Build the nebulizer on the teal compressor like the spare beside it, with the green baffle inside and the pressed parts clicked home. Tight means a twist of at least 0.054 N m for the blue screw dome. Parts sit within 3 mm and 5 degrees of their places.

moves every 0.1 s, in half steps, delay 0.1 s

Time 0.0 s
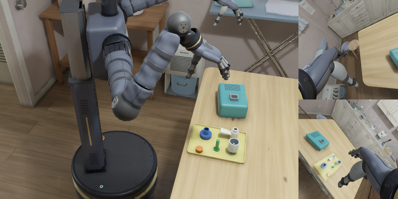C538 R549651478500600500599500512096t515488623i521606624m504606625r487607622l472604602e483667456 L593668607500600500401500488096t515512623i521394624m504394625r487393622l472396602e534649671

hold
B500500497
B502500489
B504500478
R499500498 L501500497 B505500467
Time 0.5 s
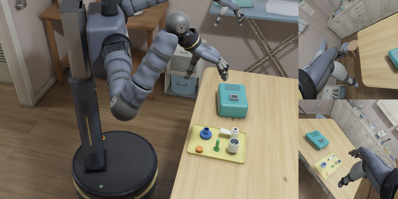C538 R546651476500600500600500509096t515488623i521606624m504606625r487607622l472604602e480667455 L594667603500600500400500491096t515512623i521394624m504394625r487393622l472396602e537649669

B507500457
R498500497 B508500448
L499500498 B510499440
R499500498 L500500497 B511499433
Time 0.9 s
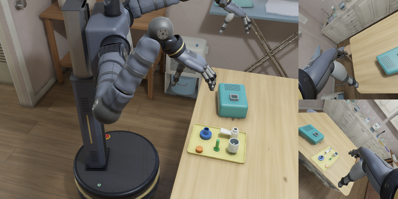C538 R531651462500600500600500494096t515488623i521606624m504606625r487607622l472604602e462667451 L598668580500600500400500506096t515512623i521394624m504394625r487393622l472396602e551649654

B512499428
B512499425
B512499422
B513499420
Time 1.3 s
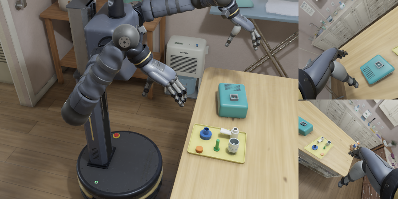C538 R505651446500600500596500472096t515488623i521606624m504606625r487607622l472604602e436667451 L597668546500600500404500528096t515512623i521394624m504394625r487393622l472396602e567649629

B513499420
B513499423
B512499426
B511499431
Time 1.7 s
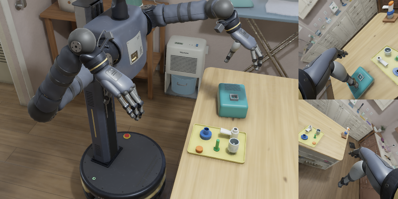C538 R475651436500600500587500450096t515488623i521606624m504606625r487607622l472604602e409667458 L588668512500600500413500550096t515512623i521394624m504394625r487393622l472396602e578649599

B510499437
B509499445
B507499453
L501500502 B506499463
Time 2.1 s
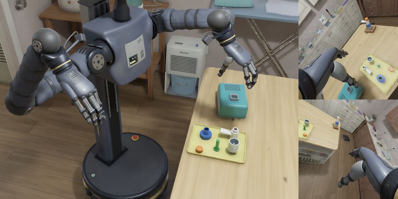C538 R452651434500600500577500436096t515488623i521606624m504606625r487607622l472604602e391667466 L576668489500600500423500564096t515512623i521394624m504394625r487393622l472396602e582649577

R502498502 B504499473
L501500504 B503500484
R504500503 L503500505
hold
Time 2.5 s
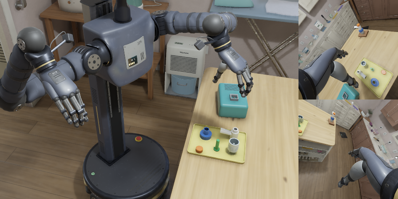C538 R445651434500600500573500432096t515488623i521606624m504606625r487607622l472604602e385667469 L572668483500600500427500568096t515512623i521394624m504394625r487393622l472396602e582649570

hold
hold
hold
E503500
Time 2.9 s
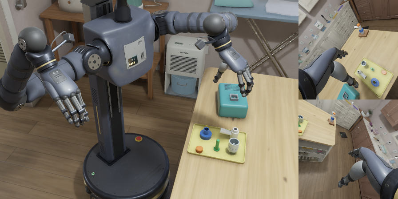C538 R445651434500600500573500432096t515488623i521606624m504606625r487607622l472604602e385667469 L572668483500600500427500568096t515512623i521394624m504394625r487393622l472396602e582649570

E520498
E549494
E583491
E612488
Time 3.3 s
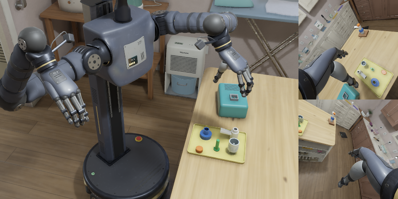C538 R445651434500600500573500432096t515488623i521606624m504606625r487607622l472604602e385667469 L572668483500600500427500568096t515512623i521394624m504394625r487393622l472396602e582649570

E627486
E626486
E610487
E579491
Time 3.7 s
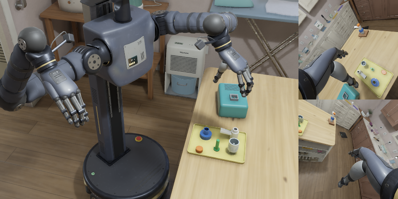C538 R445651434500600500573500432096t515488623i521606624m504606625r487607622l472604602e385667469 L572668483500600500427500568096t515512623i521394624m504394625r487393622l472396602e582649570

hold
hold
hold
hold
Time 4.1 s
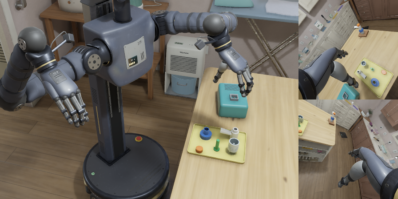C538 R445651434500600500573500432096t515488623i521606624m504606625r487607622l472604602e385667469 L572668483500600500427500568096t515512623i521394624m504394625r487393622l472396602e582649570

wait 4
Li501500500r500507501l500501501
Li502500500m501500500r500533498l502518507
Lm502500500r502562474l505549500
Li502500500r502556453l507563474
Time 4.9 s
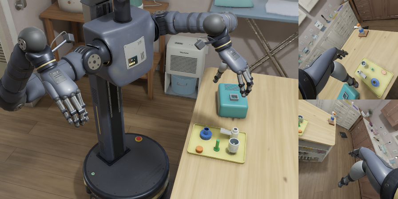C538 R445651434500600500573500432096t515488623i521606624m504606625r487607622l472604602e385667469 L572668483500600500427500568096t515512623i522395624m504394625r487414622l473405607e582649570

Lr503533451l505546452
Lr502508471l503518460
Ll500501479
Ll501500497
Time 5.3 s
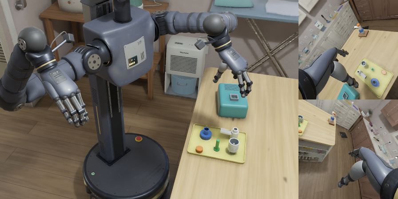C538 R445651434500600500573500432096t515488623i521606624m504606625r487607622l472604602e385667469 L572668483500600500427500568096t515512623i524395624m506394625r490460571l478462564e582649570

L502508499t500493501i500510501m500508500r500499496l501499497
L506522494t500488501i500515501m500512500
L512544485t500488501i500514500m500512500
L518564476t500487500i500511500m500512500l500500499
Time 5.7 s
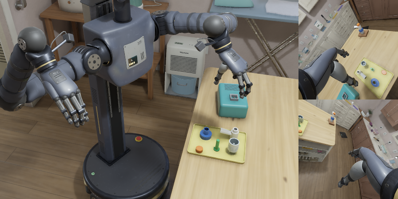C538 R445651434500600500573500432096t515488623i521606624m504606625r487607622l472604602e385667469 L573671482500600500427500568084t515504624i524407626m506403625r490460567l479461560e583652570

L522582471t500488500i500505500m500512500
L524594470t500494500i500506500m500506500
L523598469t500495500m500505500e501550490
L523600469t500496500r500500499e498546489
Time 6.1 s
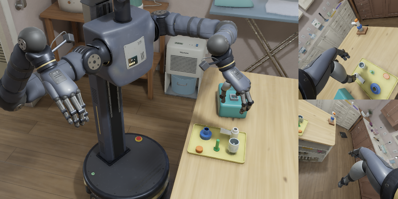C538 R445651434500600500573500432096t515488623i521606624m504606625r487607622l472604602e385667469 L577689476500600500427500568062t515492624i524415625m506414625r490460567l479461560e583662567

L522596471t501483499i499507500m500508499r500500497l500500498e496548491
L518588476t500497500i500502500m500502500r500500499l500500499e496544493
L512570485t500502500i500499500l500500501
L506550491r500500501l500500501
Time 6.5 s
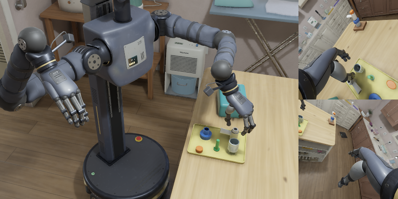C538 R445652434500600500573500432096t515488623i521606624m504606625r487607622l472604602e385667469 L582709470500600500427500568048t516483624i523420625m506419625r490460565l479461558e582671566

L502530496
L502512499
hold
hold
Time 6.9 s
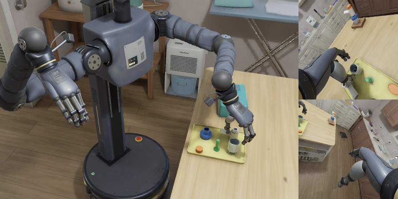C538 R445651434500600500573500432096t515488623i521606624m504606625r487607622l472604602e385667469 L582715469500600500427500568056t515489624i524417625m506418625r490460566l479461559e582674565

hold
L497514502t500495500i500505500m500505500
L495530503
L498540504i500505500
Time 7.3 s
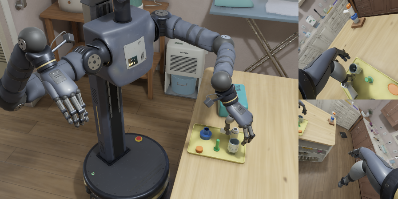C538 R445651434500600500573500432096t515488623i521606624m504606625r487607622l472604602e385667469 L582718469500600500427500568050t515486624i524420625m506421625r490460566l479461559e582675566

L501542502t500495500i500502500
L500538500t500499500
L498530501t500495500i500503500m500503500
L498516501t500501500i500501500m501500500
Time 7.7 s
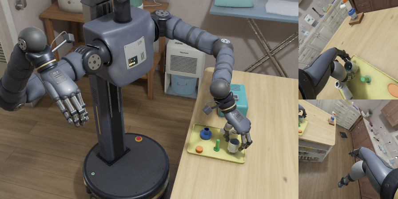C538 R445651434500600500573500432096t515488623i521606624m504606625r487607622l472604602e385667469 L582726470500600500427500568044t515482624i524423625m506423625r490460566l479461559e582680566

hold
Li500499500
Lt500496500i500504500m500505500
L500500500t500492500i500508500m500508500
Lt500495500i500502500m500502500
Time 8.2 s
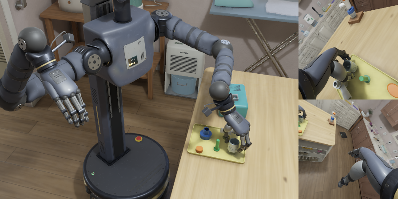C538 R445651434500600500573500432096t515488623i521606624m504606625r487607622l472604602e385667469 L582726470500600500427500568041t515481624i524425625m507425625r490460566l479461559e582680566

Li500502500m500503500
Li500501500
Lt500493499i500505500m499505499r500500499l500500499
Lt501487497i499507499m499507498r500500497l501500497
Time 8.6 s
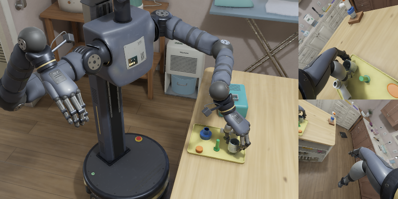C538 R445651434500600500573500432096t515488623i521606624m504606625r487607622l472604602e385667469 L582726470500600500427500568034t515478624i524429625m506429626r490460566l479461559e582680566

Lt501484496i499507498
Lt501484496i499508498m500508497r500500497
Lm500509497r500500497l501500497
hold
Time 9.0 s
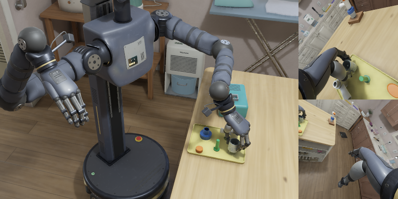C538 R445651434500600500573500432096t515488623i521606624m504606625r487607622l472604602e385667469 L582726470500600500427500568031t515476624i524430625m506429625r490460562l479461556e582680566

Lt501484496r500500497
Li499508498r500500497l500500498
L500496500t501483496
L500484500i499509498r499499498l500499498
L501466502e504476502
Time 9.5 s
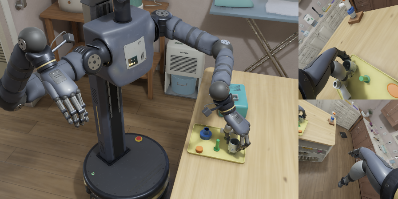C538 R445651434500600500573500432096t515488623i521606624m504606625r487607622l472604602e385667469 L582726470500600500427500568031t515476624i524430625m506430625r491460558l479461553e582680566

L503446512
L506434527r500499499l500499499
L509432551500496500500
L513440572500494500500
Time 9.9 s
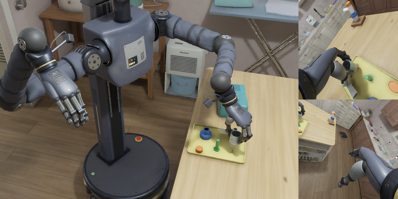C538 R445652434500600500573500432096t515488623i521606624m504606625r487607622l472604602e385667469 L582714473500600500427500568031t515476624i524431625m506430625r490459557l479459552e586673571

L515450586500494500500r500499499l500499499
L516460592501494502500e538482573
L517466596501492502500e534482578
L517470596501492502500e528486580
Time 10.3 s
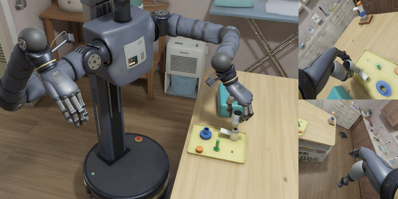C538 R445651434500600500573500432096t515488623i521606624m504606625r487607622l472604602e385667469 L586704492500600499423501564031t515476624i524431625m506430625r490458556l478458551e593669586

L517472596503494501500e523488580
L518474598503494501500e519488585
L518474598500492500500
L517478596500492500500
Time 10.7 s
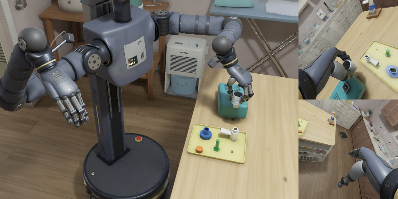C538 R445651434500600500573500432096t515488623i521606624m504606625r487607622l472604602e385667469 L590698513500600500420500560031t515476624i524431625m506430625r490458556l478458551e598667605

L516488587501494502500
L513498572503494501500
L509510547
L504518524
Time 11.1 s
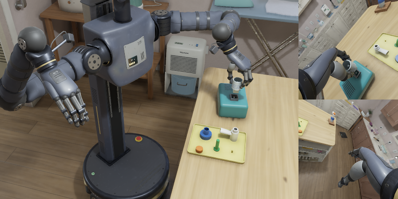C538 R445651434500600500573500432096t515488623i521606624m504606625r487607622l472604602e385667469 L593696530500600500417501556031t515476624i524431625m506430625r490458556l478458551e598668619

L501514509
hold
L500500500
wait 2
L500514500
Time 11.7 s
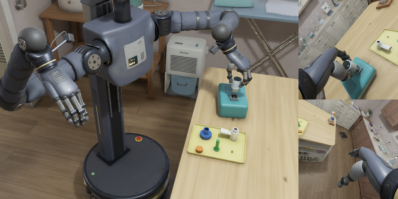C538 R445651434500600500573500432096t515488623i521606624m504606625r487607622l472604602e385667469 L593698532500600500417500556031t515476624i524431625m506430625r490458556l478458551e598668621

L502528499
L502532499499502498500
L500528500
L500522500
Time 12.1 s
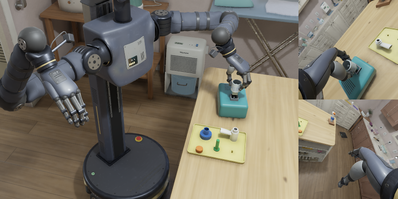C538 R445651434500600500573500432096t515488623i521606624m504606625r487607622l472604602e385667469 L593703532501600500418501557031t515476624i524431625m506430625r490458556l478458551e598671622

L500518500
L500516500
L500516500
hold
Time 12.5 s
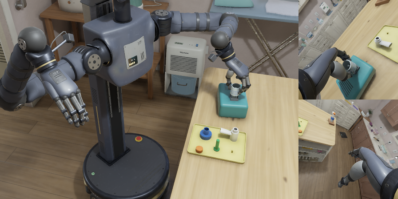C538 R445651434500600500573500432096t515488623i521606624m504606625r487607622l472604602e385667469 L593707532501600500418501557031t515476624i524431625m506430625r490458556l478458551e598673622

hold
hold
Lt502472491i498514496m500514495l500500501
L500500500t504459482i497521493m499521491
L500504500t505457481i497522493m499522491r499499500
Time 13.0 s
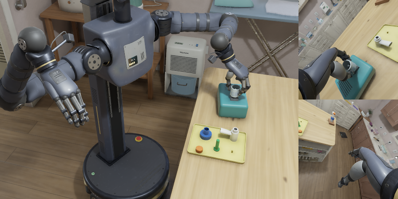C538 R445651434500600500573500432096t515488623i521606624m504606625r487607622l472604602e385667469 L593708532501600500418501557031t515476624i523431625m506430625r490458556l478458551e598673622

L500512500t505457480i498523492m499523490
L501516502i498523492l500500499
L501522502e500502507
L501530502
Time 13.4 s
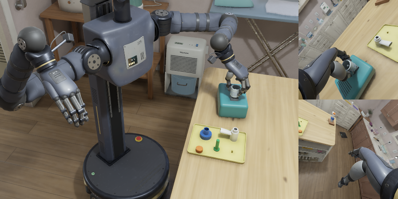C538 R445651434500600500573500432096t515488623i521606624m504606625r487607622l472604602e385667469 L593709532502600499418502557029t515475624i524431625m505430625r489457556l478458551e598673622

L501536502
L504542502
L504546502
L502548503
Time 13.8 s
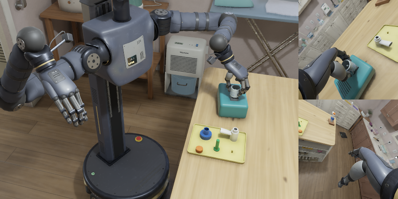C538 R444651434500600500573500432096t515488623i521606624m504606625r487607622l472604602e386667469 L593710531502600498418503557029t515476624i523432624m505431624r489457556l478458551e598674623

hold
hold
hold
L502536503t504462485i498517495m500518495
L502526503t503468489i499514496m501515496
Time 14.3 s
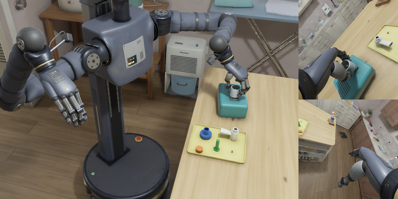C538 R444651434500600500573500432096t515488623i521606624m504606625r487607622l472604602e385667469 L593710531503600497418504556029t515476624i523433624m505431623r489457556l478458551e598674623

L501518502t502472491i499512497m501513497
L501508502t502475493i499510498m501511497
L498502501t501478494i498509498m500510498
L498496501t501480495i498508499m500509498
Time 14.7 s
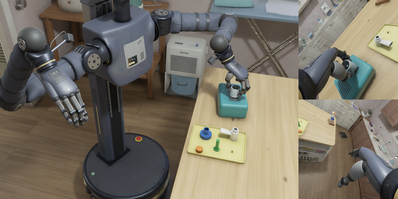C538 R445651434500600500573500432096t515488623i521606624m504606625r487607622l472604602e385667469 L593710532502600499418502557030t516477624i524432625m506431624r489457556l478458551e598674622

L498496501t500481495
Li499508498
Lt500482496
Lm500509498
Lt500486497i499506499m500507499
Lt500495499i500502500m500502500
Lt500501500i500499500m500499500
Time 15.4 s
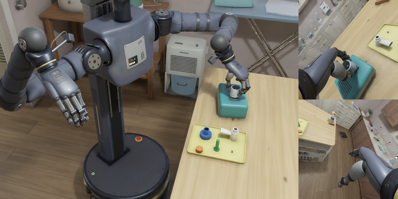C538 R445651434500600500573500432096t515488623i521606624m504606625r487607622l472604602e385667469 L593709532501600500418501557032t516478625i524431625m506430625r489457556l478458551e598673622

Lt500502500i500498500m500498500
Lt500503500i500497500m500497500
Lt500504500i500496500m500496500
Lt499505500i500494500m500494500r500500502l501502504
Lm500496500r500502506l501501503
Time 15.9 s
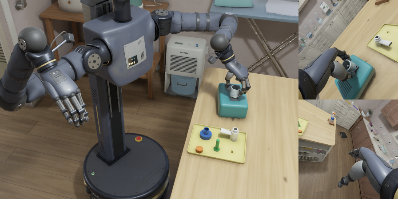C538 R445651434500600500573500432096t515488623i521606624m504606625r487607622l472604602e385667469 L593709532501600500418501557040t516481625i524427625m506426625r489457556l478458551e598673622

Lt499502500m500499500r500501505l501502506
hold
Lr501502504l500500502
Ll500500502
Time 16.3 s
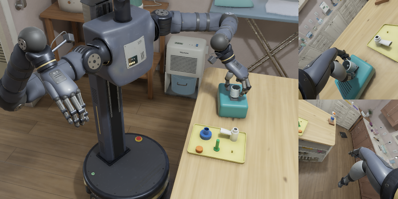C538 R445651434500600500573500432096t515488623i521606624m504606625r487607622l472604602e385667469 L593709532501600500418501557046t515484625i524423625m506423625r490458562l478461557e598673622

L500496500r500501503
L500482500t500499500r500500502l501501503
L499466498l501500502
L495450492
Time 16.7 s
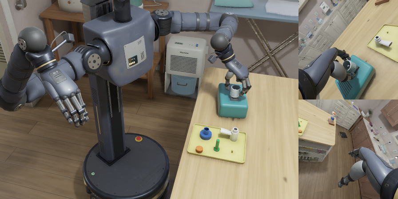C538 R445651434500600500573500432096t515488623i521606624m504606625r487607622l472604602e385667469 L593706532501600500418501557045t515484625i524423625m506424625r490460566l479461559e598672622

L490442478t500495500i500504500m500504500
Re498500501 L476458449500502500500t500494500i500505500m500505500e502472437
L465486423i500505500m500505500
L460508409501502502500t500495500i500505500m500505500
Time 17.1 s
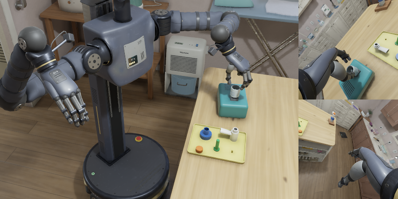C538 R445651434500600500573500432096t515488623i521606624m504606625r487607622l472604602e385667469 L589697524501600500418501557037t515479625i524427625m506427625r490460566l479461560e598667609

L459518407t500499500i500501500m500501500
L459526410500502500500t500494499i499503500m500502500r500500499l500500499
L460526412t500498500i500503500m500502500r500499500l500501500e475506409
L460528412t500493498i499503499m500503499e470504412
